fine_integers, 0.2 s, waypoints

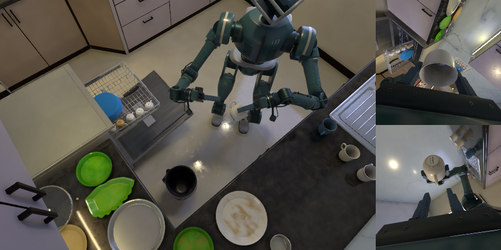R 501 -157 1158, -4 99 10, -48 7 -87, 40. L 531 -43 1153, 41 -86 -31, 49 -8 87, 75. Base. Camera 1131 -136 2158, -42 -11 -90, -26 97 0
50070,-15691,115775,-14466,3348,4393,4029,53138,-4282,115288,17151,7887,228,7530,0,0,0

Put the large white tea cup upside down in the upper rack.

50202,-11925,116167,-14471,3349,4391,4029,53110,-4214,115323,17139,7884,229,6534,-28,-38,-2
